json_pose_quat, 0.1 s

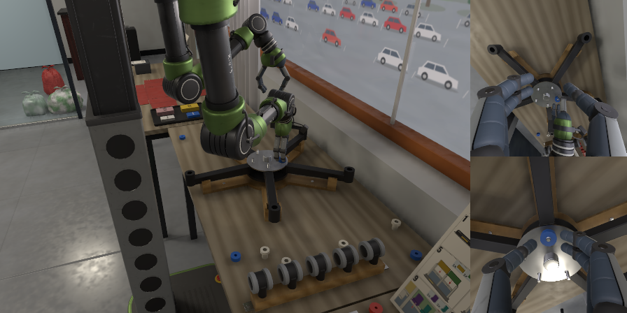R 408 114 111, 0 0 -100, -62 -79 0, 36, tips 0 -27 145, 12 26 146, -12 27 147. L 448 301 292, 0 0 -100, 86 -51 0, 47, tips 0 32 146, 12 -31 146, -12 -32 146. Base. Camera -81 -875 740, 26 83 -50, 95 -32 -3
{"right": {"position": [0.408, 0.114, 0.111], "rotation": [0.000, -0.945, 0.326, 0.001], "gripper": 0.036, "thumb": [0.000, -0.027, 0.145], "index": [0.012, 0.026, 0.146], "middle": [-0.012, 0.027, 0.147]}, "left": {"position": [0.448, 0.301, 0.292], "rotation": [0.001, 0.868, 0.496, 0.001], "gripper": 0.047, "thumb": [0.000, 0.032, 0.146], "index": [0.012, -0.031, 0.146], "middle": [-0.012, -0.032, 0.146]}, "base": [0.000, 0.000, 0.000]}

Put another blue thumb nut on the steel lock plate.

{"right": {"position": [0.419, 0.086, 0.129], "rotation": [-0.001, -0.940, 0.342, 0.002], "index": [0.012, 0.027, 0.147]}, "left": {"position": [0.448, 0.300, 0.292], "rotation": [0.000, 0.868, 0.497, 0.001]}}
